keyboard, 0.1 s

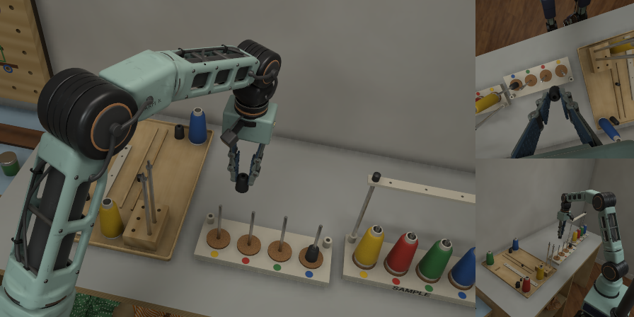R 62 786 716, -1 100 -1, -97 0 24, 25. Base. Camera 1028, 4 72 69, 100 -6 0

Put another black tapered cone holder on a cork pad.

> d20 r5 s7 x24
